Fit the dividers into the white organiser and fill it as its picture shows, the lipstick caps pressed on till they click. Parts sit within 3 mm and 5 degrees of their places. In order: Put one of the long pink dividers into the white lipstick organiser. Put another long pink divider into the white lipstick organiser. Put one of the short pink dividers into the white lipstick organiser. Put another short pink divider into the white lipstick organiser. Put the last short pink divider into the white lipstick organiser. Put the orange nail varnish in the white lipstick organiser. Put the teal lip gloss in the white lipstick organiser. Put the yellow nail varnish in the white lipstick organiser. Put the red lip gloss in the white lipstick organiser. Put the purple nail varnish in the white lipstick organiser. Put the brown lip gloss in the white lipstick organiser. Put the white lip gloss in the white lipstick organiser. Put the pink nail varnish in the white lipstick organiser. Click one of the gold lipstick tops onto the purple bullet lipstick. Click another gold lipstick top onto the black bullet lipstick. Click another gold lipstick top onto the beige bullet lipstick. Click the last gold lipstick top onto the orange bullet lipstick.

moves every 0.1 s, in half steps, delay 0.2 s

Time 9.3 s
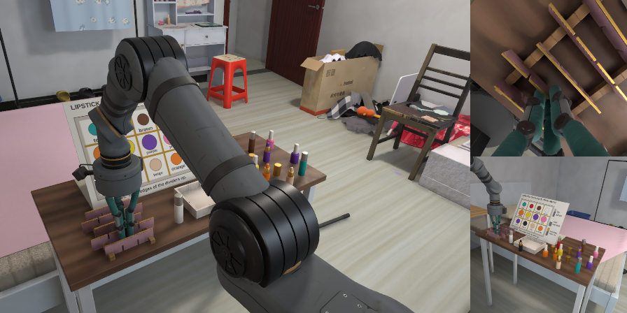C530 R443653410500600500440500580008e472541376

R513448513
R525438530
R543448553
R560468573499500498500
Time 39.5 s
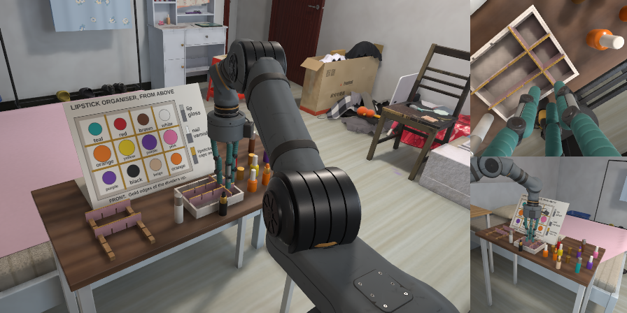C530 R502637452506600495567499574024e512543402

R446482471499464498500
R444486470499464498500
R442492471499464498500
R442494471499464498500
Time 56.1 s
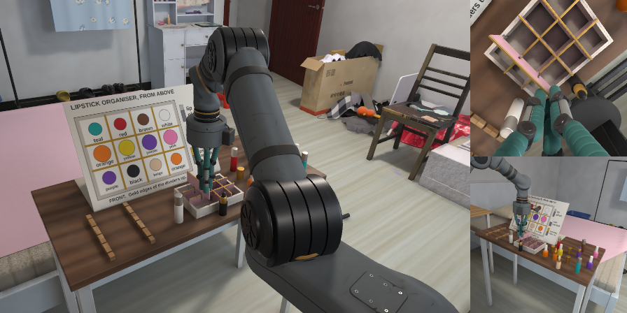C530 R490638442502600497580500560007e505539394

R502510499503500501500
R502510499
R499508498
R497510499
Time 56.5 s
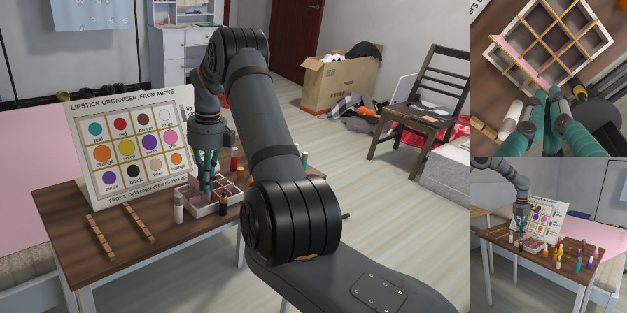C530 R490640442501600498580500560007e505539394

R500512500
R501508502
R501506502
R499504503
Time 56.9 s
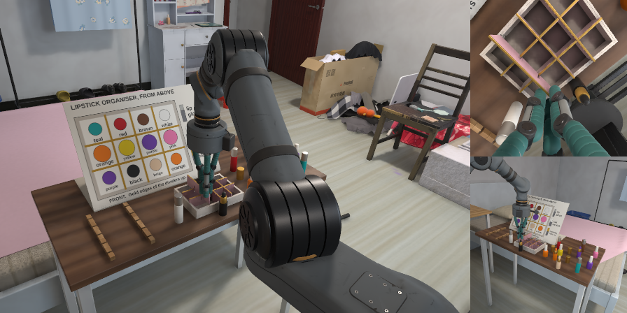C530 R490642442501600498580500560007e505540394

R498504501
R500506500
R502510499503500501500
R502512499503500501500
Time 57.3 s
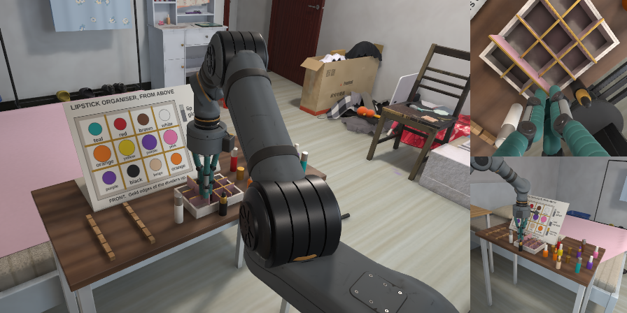C530 R490643443500600499580500560007e505540394

R499514498503500501500
R500514500
R499498503
hold
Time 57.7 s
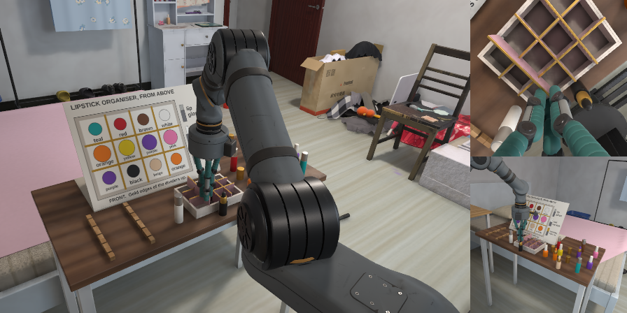C530 R490645442499600502580500560007e505540393

hold
hold
hold
hold
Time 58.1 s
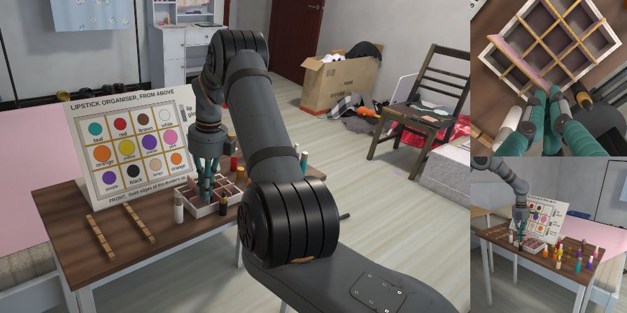C530 R490644443499600501580500560007e505540394

R499492498
R499486498497500499500
R501484497492500494500
R502488499487500492500
R500494500
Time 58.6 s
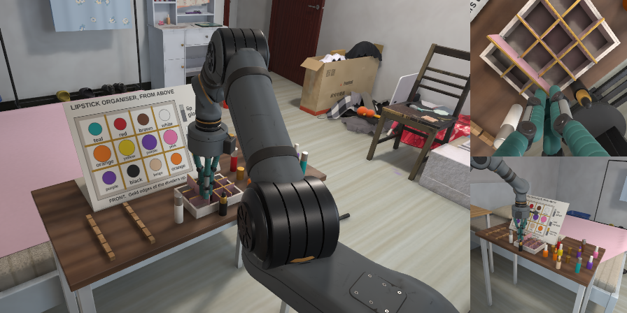C530 R490642442500600500580500560007e504540394

R500498500497500497500
hold
hold
hold
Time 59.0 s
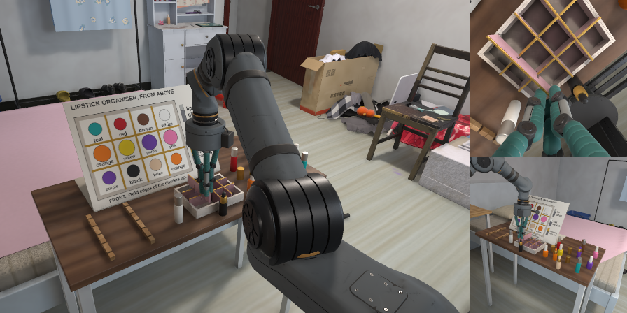C530 R490641442504600494580500560007e504542396

hold
R500502500
R498506501
R498510501
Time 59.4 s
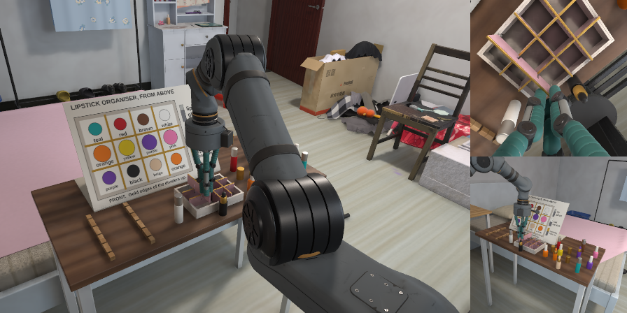C530 R490641442505600494580500560007e504542396

R500508500
R500506500
R499504503
R499506503501500502500
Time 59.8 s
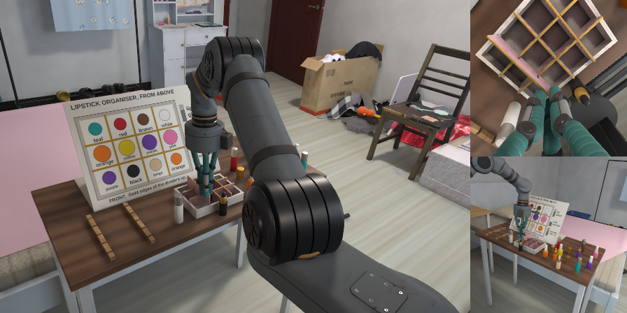C530 R490643442505600494580500560007e504543396

R500508500
R502508499503500503500
R501510497
R501510497503500501500
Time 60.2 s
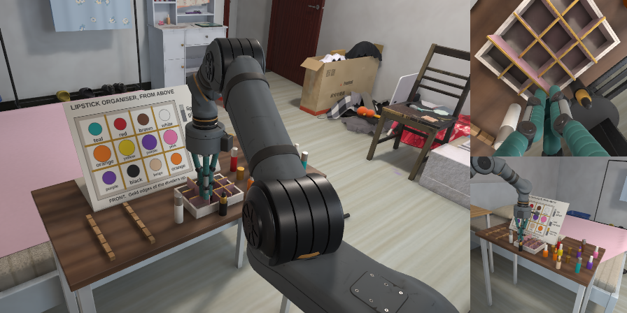C530 R490644443503600495580500560007e504543396

R500512500
R500512500
R500510500
R500508500
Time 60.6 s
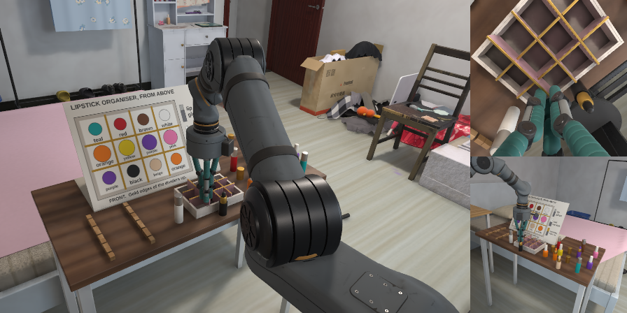C530 R490647442503600496580500560007e504544396

R500510500
R500508500
R500504500
hold
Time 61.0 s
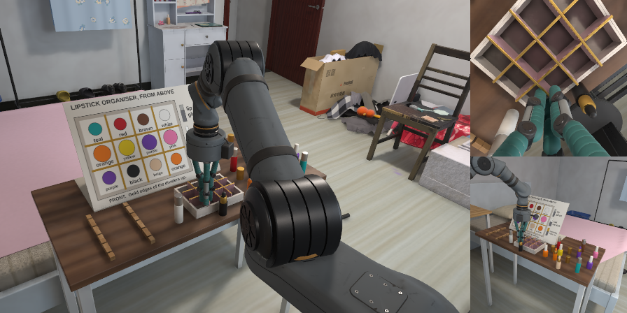C530 R490649442502600496580500560007e504545397

hold
R500500500500500500515
R500500500500500500509
hold
hold
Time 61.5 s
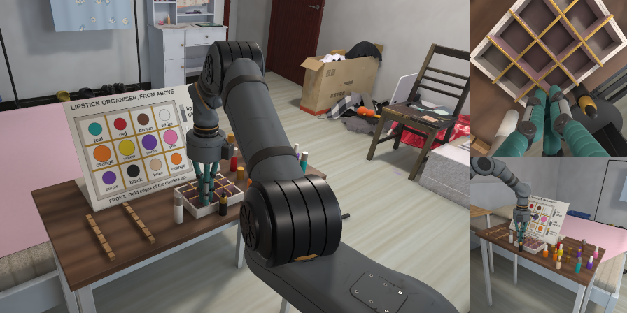C530 R490649442502600496580500560010e504545397

hold
hold
R500486500
R500474500500498500514
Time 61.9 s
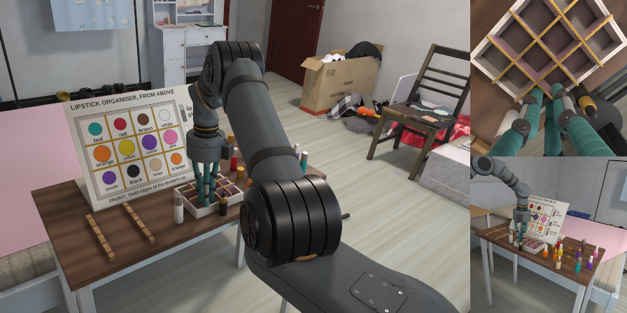C530 R490649442503600496580500560016e504545397

R503468501503488501500
R504466505506476500500
R510466511508468499500
R517470513508464499500
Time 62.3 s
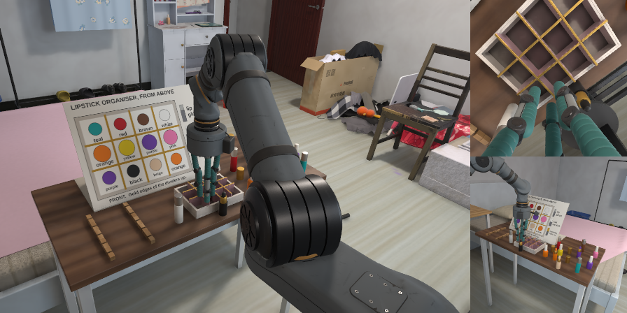C530 R491642443502600499574499567030e504540394

R525474519506464500500
R527480523506466500500
R528484527508466499500
R530488526508464499500
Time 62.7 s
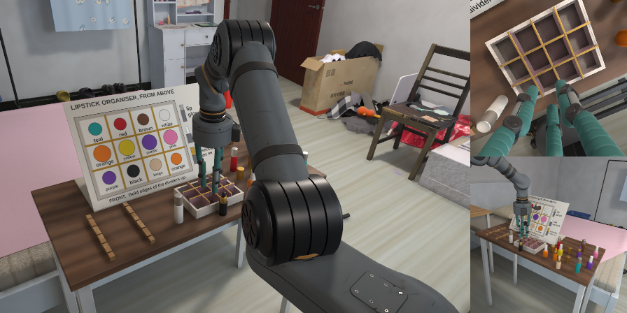C530 R495636447502600505553494584030e508535393

R532492525508464499500
R532494525509464501500
R532496525509464501500
R532496525508464499500
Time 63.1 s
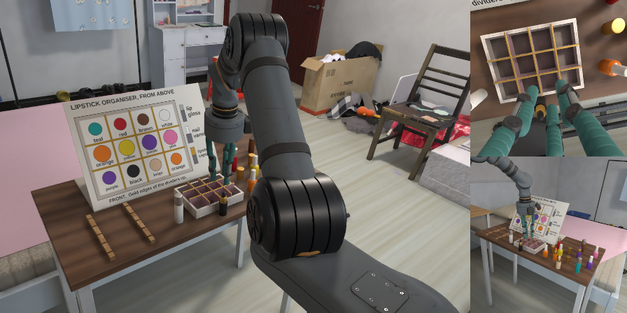C530 R502635452499599512528489595030e513532393

R530498526508464499500
R530500526508466499500
R532500525508466499500
R532500525509464501500
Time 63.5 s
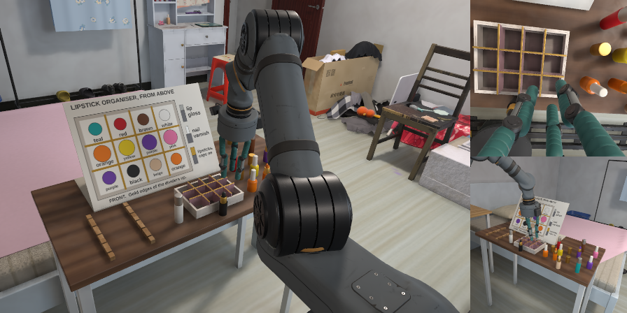C530 R508634458496598518502483598030e519532395

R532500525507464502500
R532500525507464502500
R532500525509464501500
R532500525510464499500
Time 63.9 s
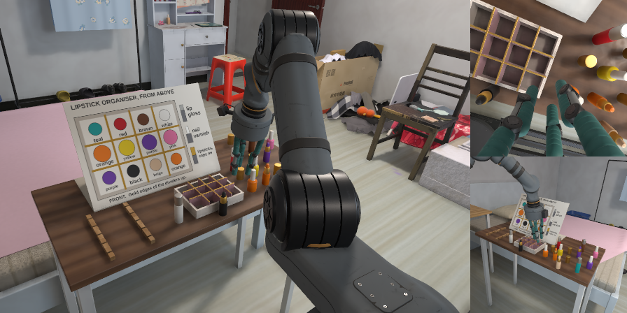C530 R515634463490597521476477594030e527532398

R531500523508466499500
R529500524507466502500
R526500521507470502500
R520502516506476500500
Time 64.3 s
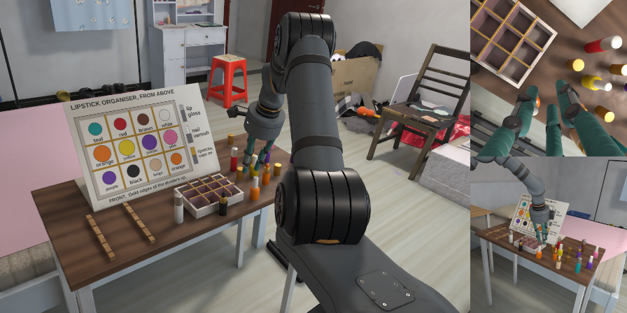C530 R522634469484596523452472583030e535533401

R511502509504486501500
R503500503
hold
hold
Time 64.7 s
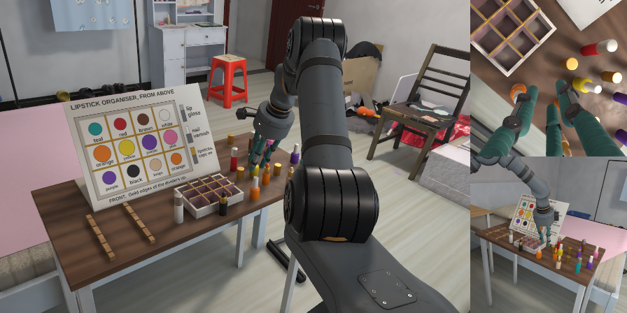C530 R525634471481595524443469576030e539534402

R505500490
R513500481
R517498475
R517498475
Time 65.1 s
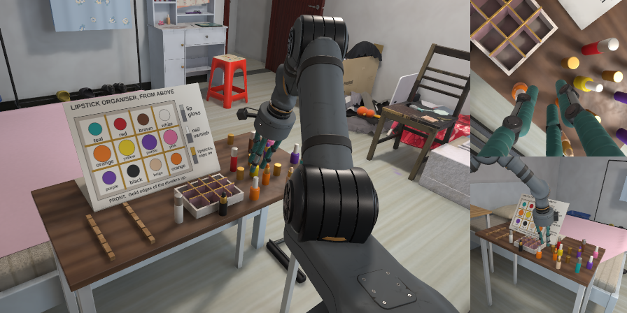C530 R526634469481595525443469576030e539533401

R511500484
hold
hold
hold
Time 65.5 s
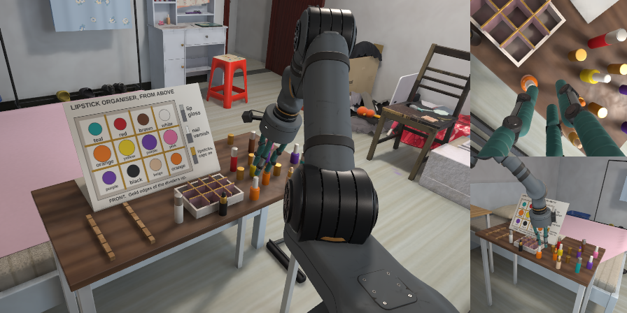C530 R529634465481595525443469576030e541530399

R485492488499500498500
R472492480
R475516483
R492542494
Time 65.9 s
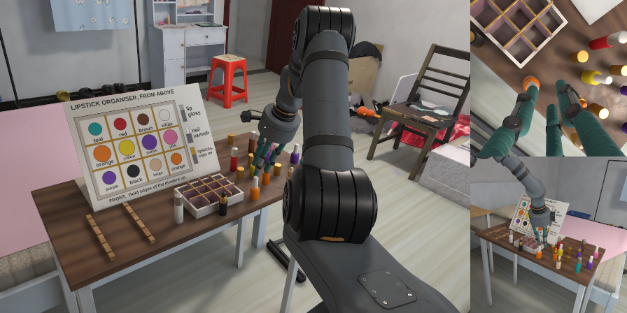C530 R526633463481595524443469576030e538528397

R502546499
R502534499498500501482
R499516498
R500506500
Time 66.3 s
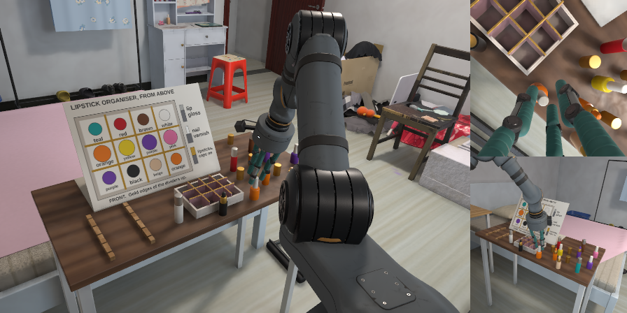C530 R525642462481595524443470576029e538532400

hold
hold
hold
hold
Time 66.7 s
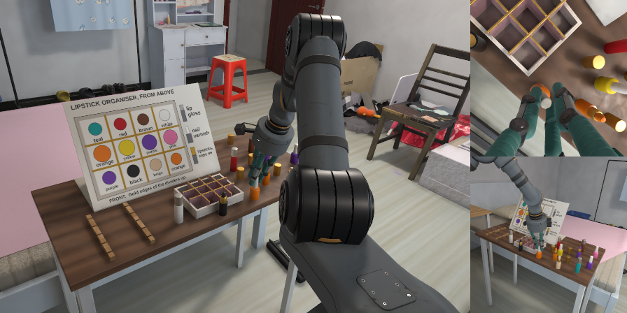C530 R524642462481595524443470576019e538533401

hold
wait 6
R500486500
R498468501
R487444494
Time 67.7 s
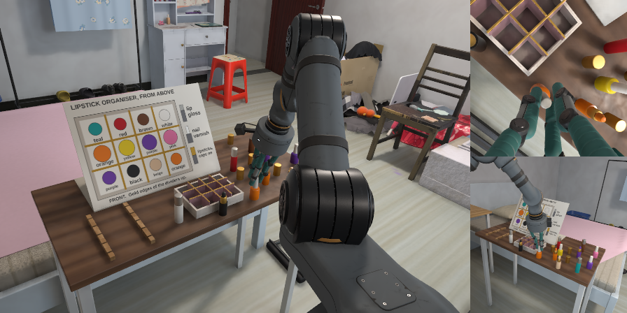C530 R525641462481595524443470576019e538532400

R472428486
R451426472
R430436462
R417452454
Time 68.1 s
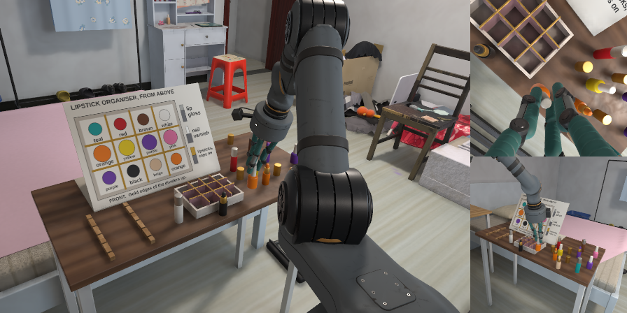C530 R519627459481595524443469576019e534524393

R411466449
R407478449
R405486447
R405492447
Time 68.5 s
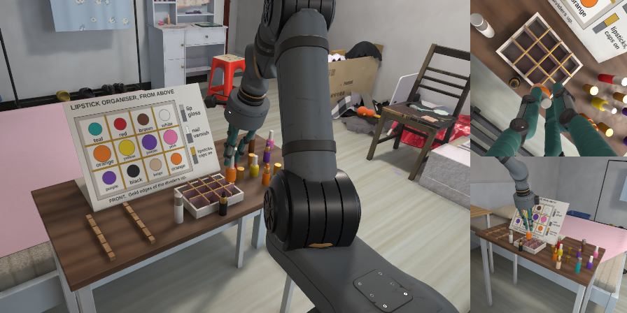C530 R500619449482595524443470576019e522517382

R406496447
R406498447
R406500447
R406500447
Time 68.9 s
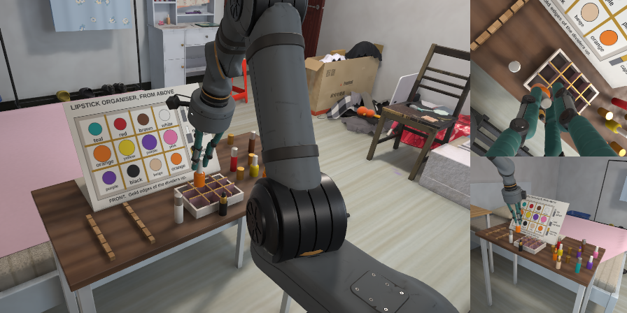C530 R477618436482595524443470576019e510516373

R404498446
R405498447
R404500446
R406502445
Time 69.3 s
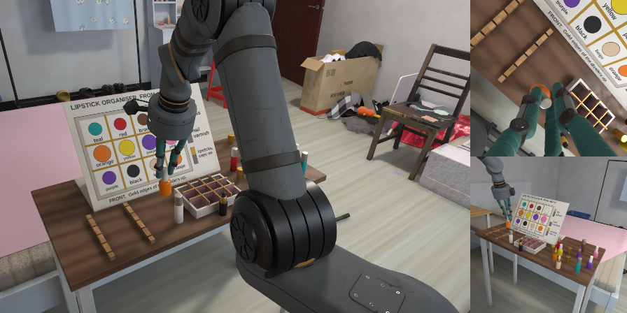C530 R459618426482595524443470576019e498516365

R406500447
R406498447
R406500447
R405502447
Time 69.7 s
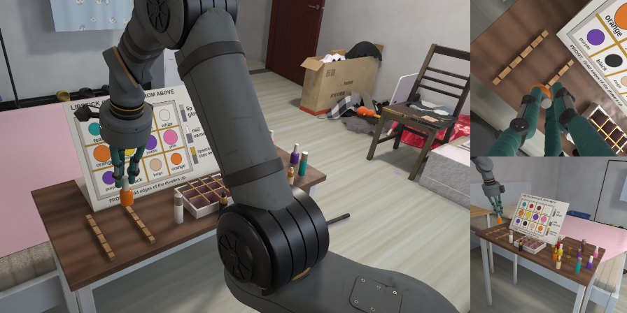C530 R439618414482595524443470576019e486518358

R405506447
R410518450
R417534454
R441548467503500501500
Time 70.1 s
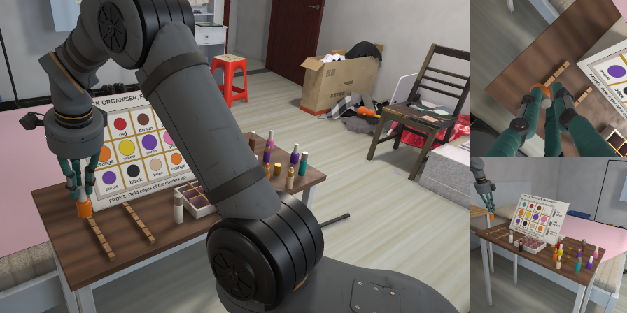C530 R416621401482596523443471577019e473524352

R466552482
R489534491
hold
R503500501
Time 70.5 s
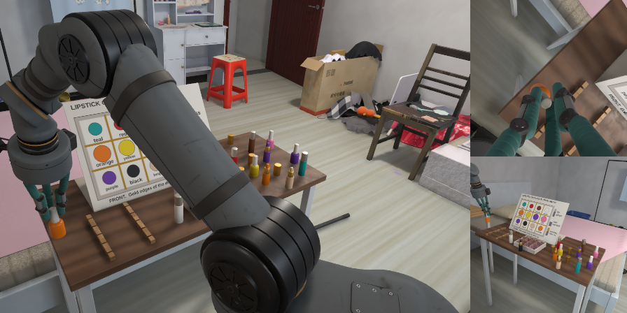C530 R409629397482595525443469576019e465531350

hold
hold
hold
B500498500
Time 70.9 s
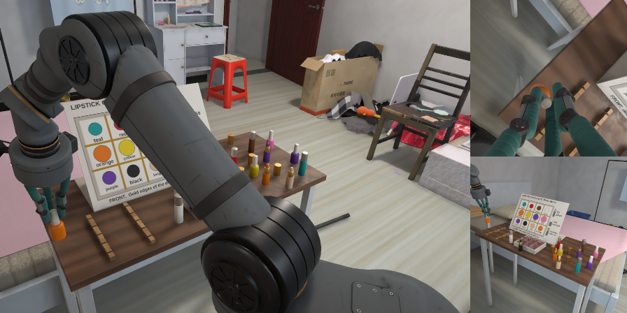C530 R409629397482595525443469576019e466531350

B500497500
B500495500
B500494500
B500492500
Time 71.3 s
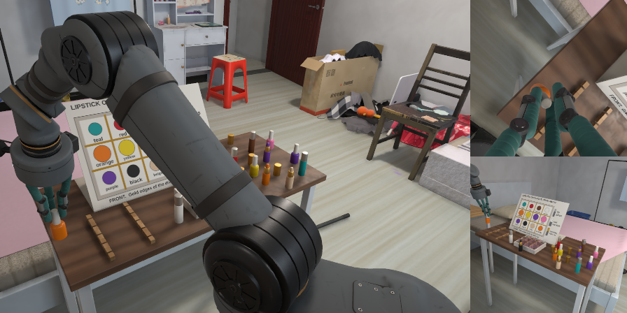C530 R410629398482595525443469576019e467531351

B500491500
B500490500
B500490500
B500490500
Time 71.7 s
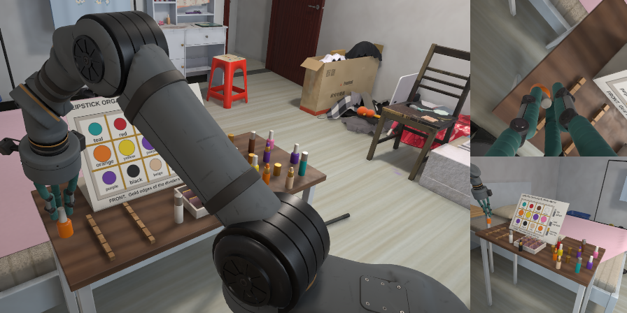C530 R413629400482595525443469576019e470531353

B500490500
B500491500
B500491500
B500492500
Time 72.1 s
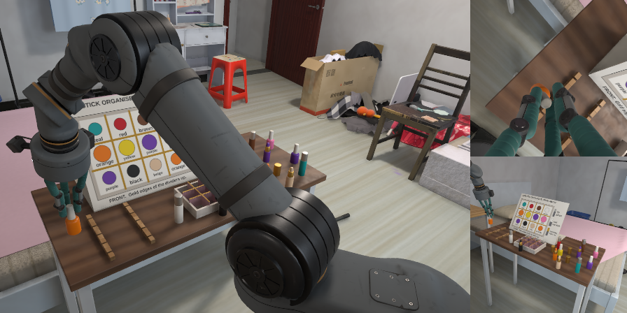C530 R417629403482595525443469576019e473531356

B500492500
B500494500
B500495500
hold
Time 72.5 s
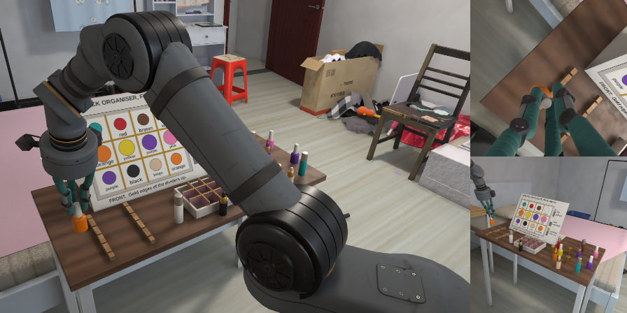C530 R420629405482595525443469576019e476531358

B500499500
B500499500
B500498500
B500496500
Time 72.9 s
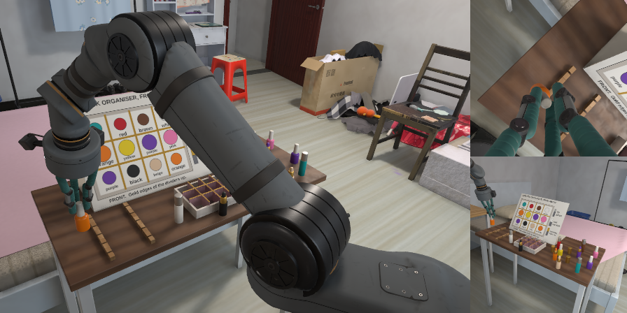C530 R420629405482595525443469576019e476531358

B500495500
B500493500
B500492500
B500491500
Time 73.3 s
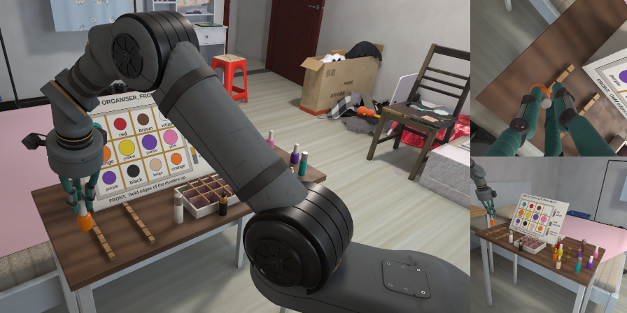C530 R422629407482595525443469576019e478531360

B500491500
B500490500
B500490500
B500490500
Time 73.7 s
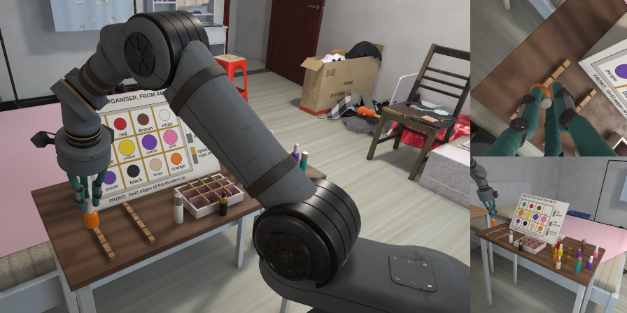C530 R425629409482595525443469576019e481531362

B500490500
B500491500
B500492500
B500493500
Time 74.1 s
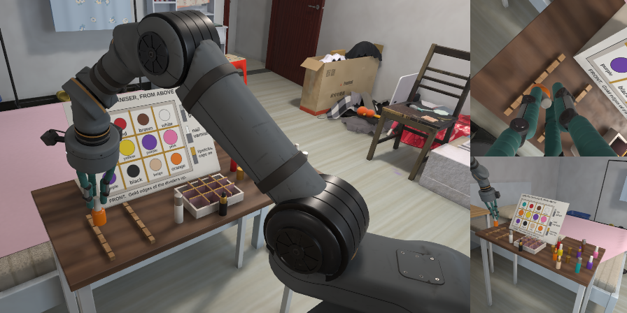C530 R429629412482595525443469576019e485531365

B500494500
B500495500
hold
hold
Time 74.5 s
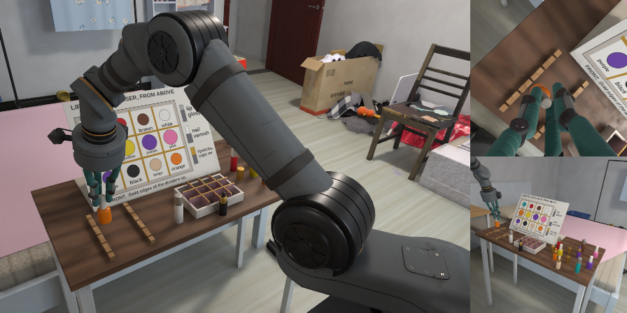C530 R431629413482595525443469576019e487531366

B500499500
B500498500
B500496500
B500494500
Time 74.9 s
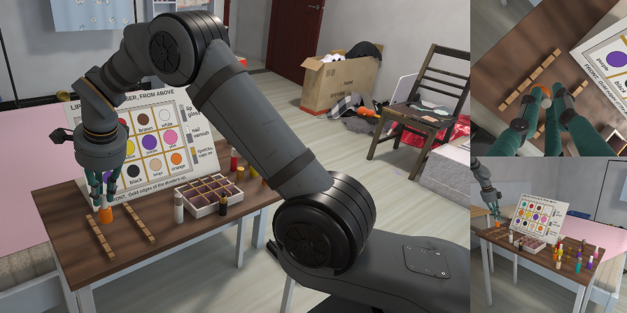C530 R431629414482595525443469576019e487531366

B500493500
B500492500
B500491500
B500490500
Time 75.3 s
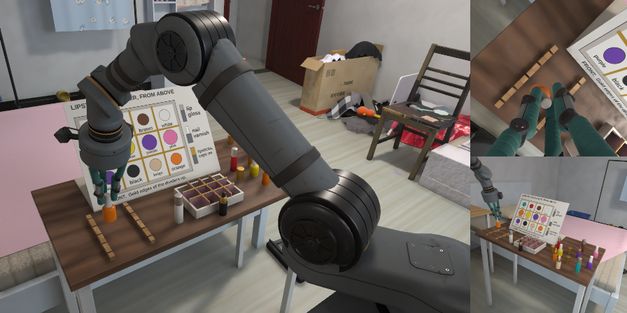C530 R434629415482595525443469576019e490531368

B500490500
B500490500
B500490500
B500491500
